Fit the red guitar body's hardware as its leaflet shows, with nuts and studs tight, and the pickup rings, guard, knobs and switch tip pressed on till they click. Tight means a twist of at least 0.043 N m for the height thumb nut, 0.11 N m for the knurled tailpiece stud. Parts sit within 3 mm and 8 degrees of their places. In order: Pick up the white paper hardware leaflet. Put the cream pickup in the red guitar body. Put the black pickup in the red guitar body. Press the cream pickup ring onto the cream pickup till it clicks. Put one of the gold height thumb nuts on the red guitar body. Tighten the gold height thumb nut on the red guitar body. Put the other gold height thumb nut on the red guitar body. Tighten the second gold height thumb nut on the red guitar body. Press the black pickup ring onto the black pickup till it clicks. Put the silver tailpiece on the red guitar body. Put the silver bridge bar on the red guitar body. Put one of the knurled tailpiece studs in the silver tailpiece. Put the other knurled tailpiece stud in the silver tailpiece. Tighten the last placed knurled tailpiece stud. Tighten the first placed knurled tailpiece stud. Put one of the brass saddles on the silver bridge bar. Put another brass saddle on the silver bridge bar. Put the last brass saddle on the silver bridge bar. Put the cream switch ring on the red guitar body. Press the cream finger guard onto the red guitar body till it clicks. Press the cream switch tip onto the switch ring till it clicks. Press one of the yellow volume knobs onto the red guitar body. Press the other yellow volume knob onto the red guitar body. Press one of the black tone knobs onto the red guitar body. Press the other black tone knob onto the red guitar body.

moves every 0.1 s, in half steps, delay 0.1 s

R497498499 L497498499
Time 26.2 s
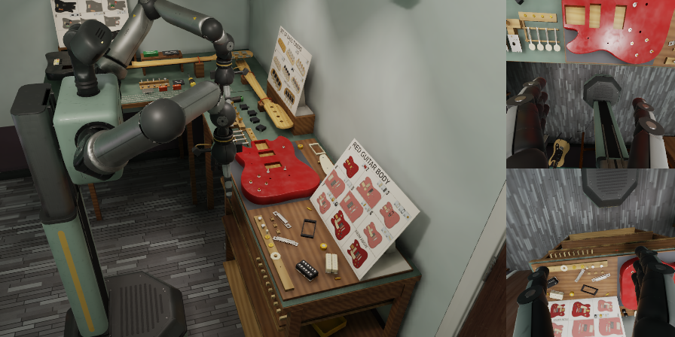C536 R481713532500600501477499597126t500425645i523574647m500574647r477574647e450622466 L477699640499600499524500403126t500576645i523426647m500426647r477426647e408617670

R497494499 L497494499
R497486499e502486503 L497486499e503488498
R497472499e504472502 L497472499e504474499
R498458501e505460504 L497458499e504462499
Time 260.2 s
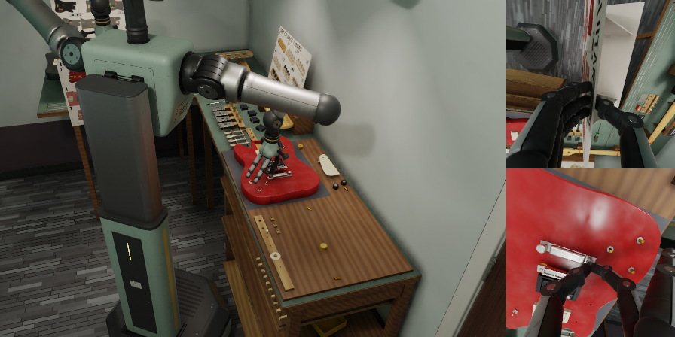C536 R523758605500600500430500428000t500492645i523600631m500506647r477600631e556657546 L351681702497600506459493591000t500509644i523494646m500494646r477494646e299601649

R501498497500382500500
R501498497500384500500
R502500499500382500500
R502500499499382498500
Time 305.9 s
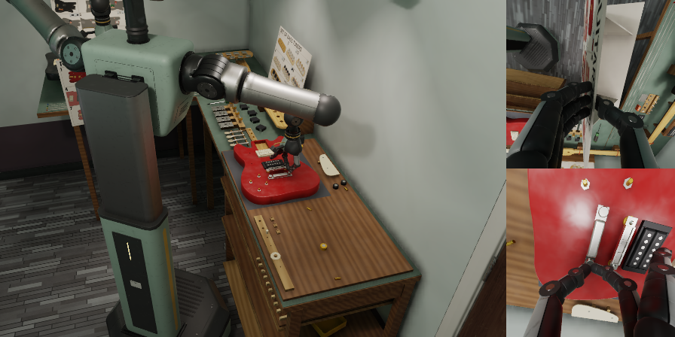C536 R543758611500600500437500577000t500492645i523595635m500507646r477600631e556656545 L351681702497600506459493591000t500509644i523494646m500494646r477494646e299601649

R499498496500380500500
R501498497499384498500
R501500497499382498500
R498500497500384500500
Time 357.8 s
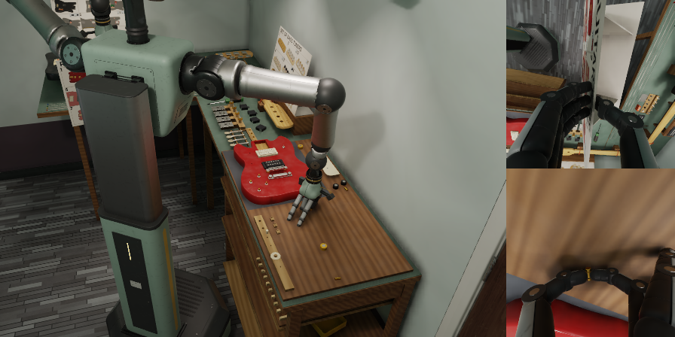C536 R560778569499600499434498424003t500487628i523599633m500507630r477598633e555639534 L351681702497600506459493591000t500509644i523494646m500494646r477494645e299601649

R500498500i500494505r500494505
R500494500t500503499r500494505
R500488500
R501482502
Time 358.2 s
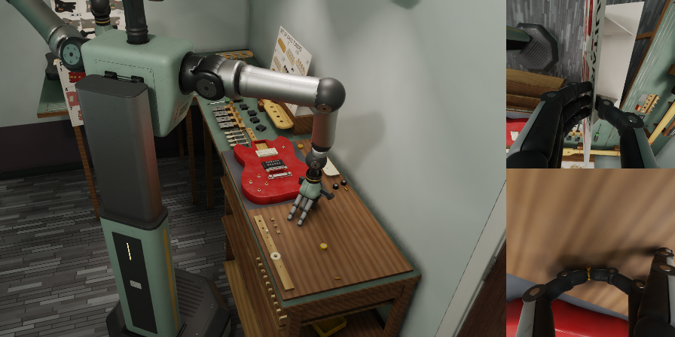C536 R560777568499600498434498424002t500487628i523595636m500507630r477595636e555638534 L351681702497600506459493591000t500509644i523494646m500494646r477494645e299601649

R500470500
R497436499
R497402502
R490406518500516500500
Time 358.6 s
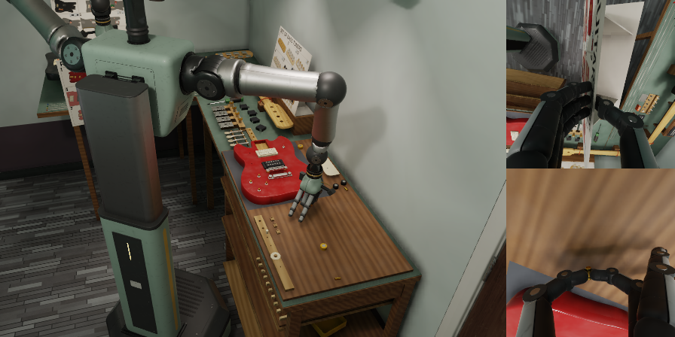C536 R560770569499600499434499425002t500487628i523592638m500507630r477591639e554631533 L351681702497600506459493591000t500509644i523494646m500494646r477494645e299601649

R479434538498540501500
R476464551498562501500
R478484557500580500500
R476496561500586500500
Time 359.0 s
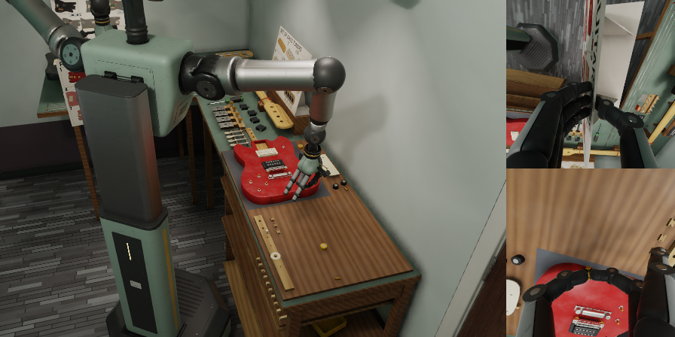C536 R557754577499600499416499445002t500488628i523592638m500507630r477591639e552623531 L350681702497600506459493591000t500509644i523494646m500494646r477494645e299601649

R473498568500590500500
R469500570500588500500
R469498570500590500500
R469498570500590500500
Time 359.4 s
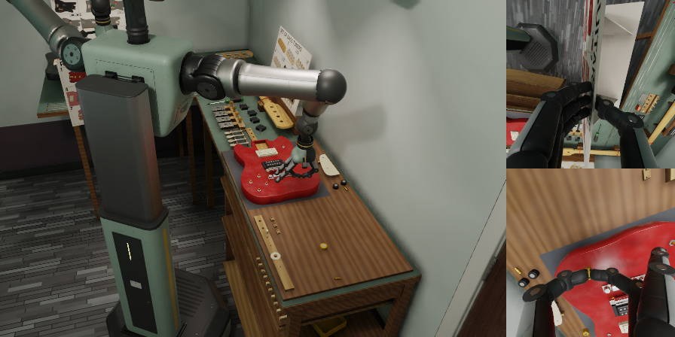C536 R551754591498600500400498507002t500488628i523592638m500507630r477591639e555634534 L351681702497600506459493591000t500509644i523494646m500494646r477494645e299601649

R471498572500590500500
R471500569500588500500
R472500566500590500500
R475500557500588500500
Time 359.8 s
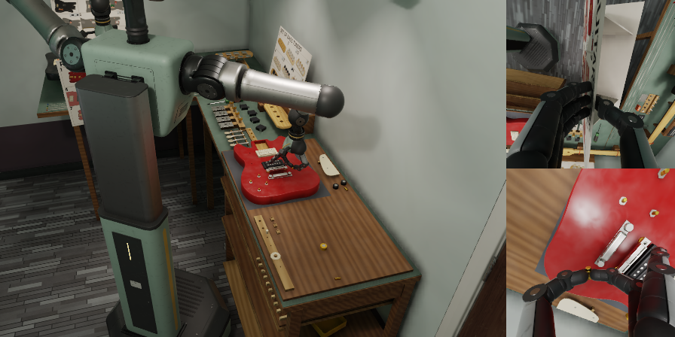C536 R545754605498600501421498561002t500488628i523592638m500507630r477591639e556649541 L351681702497600506459493591000t500509644i523494646m500494646r477494645e299601649

R480504546500584500500e499548542
R482522535500554500500e496542538
R485540531
R490534518
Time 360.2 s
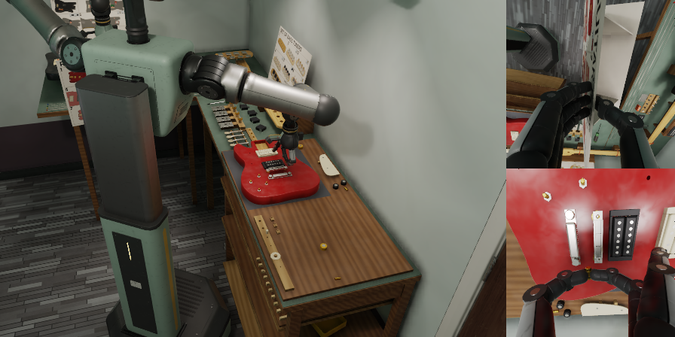C536 R540756618499600501473499596002t500488628i523592638m500507630r477591639e556660550 L351681702497600506459493591000t500509644i523494646m500494646r477494645e299601649

hold
R498500497502500499500
R498498497
hold
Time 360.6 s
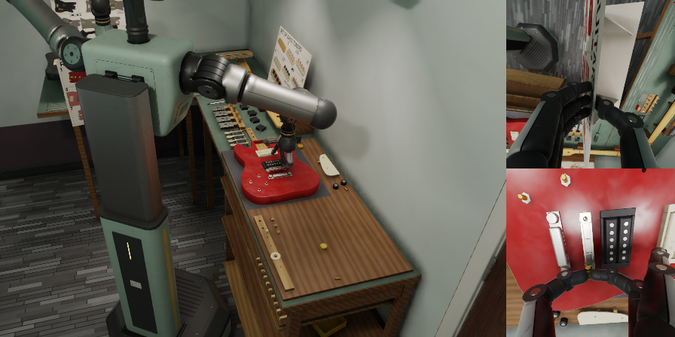C536 R538761620499600501474499597002t500488628i523592638m500507630r477591639e555664553 L351681702497600506459493591000t500509644i523494646m500494646r477494645e299601649

R496500498501500494500
R492502498503500491500
R487504499504500488500
R487502499504500488500
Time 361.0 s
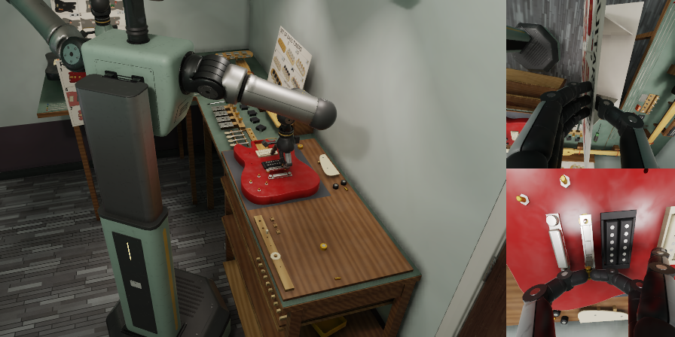C536 R538761620502600502474499597002t500488628i523592638m500507630r477591639e555664553 L351681702497600506459493591000t500509644i523494646m500494646r477494645e299601649

R486502497502500489500
R491506497503500491500
R496508498503500493500
R499508498
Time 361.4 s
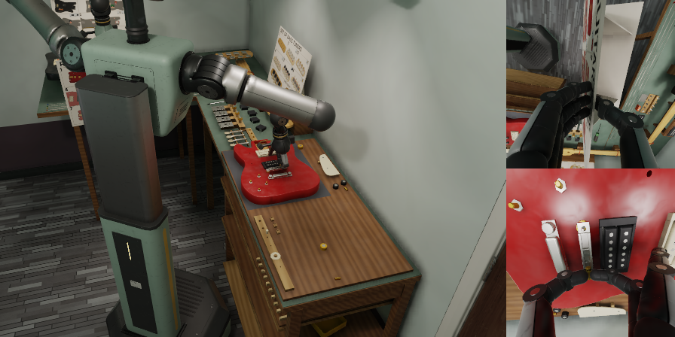C536 R535762620511599505474498596002t500488628i523592638m500507630r477591639e554666553 L350681702497600506459493591000t500509644i523494646m500494646r477494645e299601649

R499504498
R498500497
R494498494498500501500
R494500494497500509500
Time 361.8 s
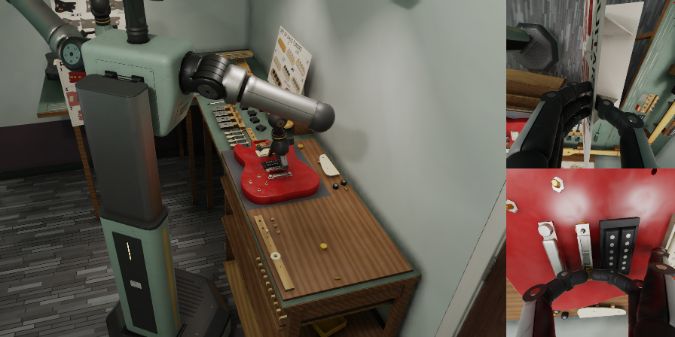C536 R535764620512599505474498597002t500488628i523592638m500507630r477591639e554667553 L351681702497600506459493591000t500509644i523494646m500494646r477494645e299601649

R496500498494500520500
R499500498495500522500
R499498498497500514500
hold
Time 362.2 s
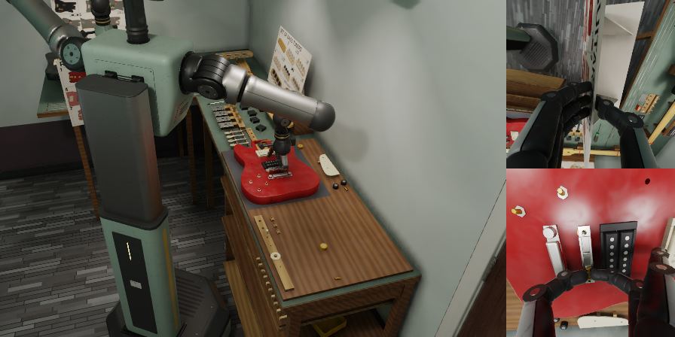C536 R534764620501600502474499597002t500487628i523592638m500507630r477591639e554666553 L351681702497600506459493591000t500509644i523494646m500494646r477494645e299601649

R499498498
hold
Rt500501500m500497499
Rt500501500m500499500
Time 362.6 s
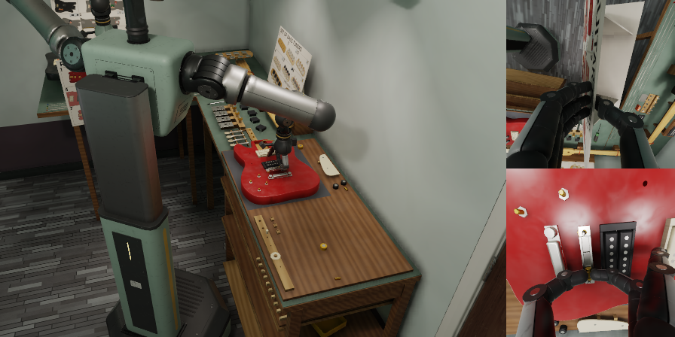C536 R534764620499600501474499597002t500487628i523592638m500507630r477591639e555666553 L351681702497600506459493591000t500509644i523494646m500494646r477494645e299601649

Rt500499500m500501500
hold
Rt500498500m500502500
Rt500496500i500504497m500506500r500505496
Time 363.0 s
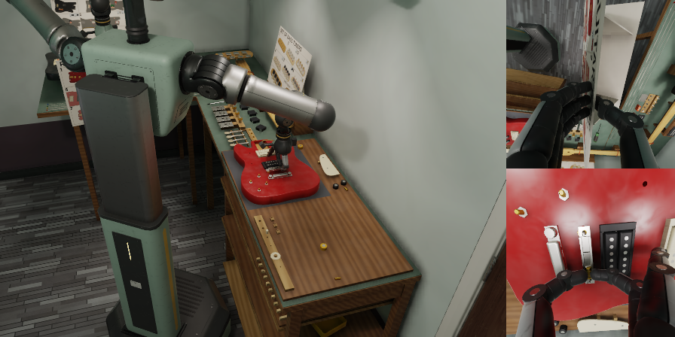C536 R534764620499600501474499597003t500487629i523592638m500507630r477591639e555666553 L351681702497600506459493591000t500509644i523494646m500494646r477494645e299601649

Rt500493500i500506496m500509500r500507494
Rm500508500r500508494
Ri500506495r500507494
Ri500506494r500505496
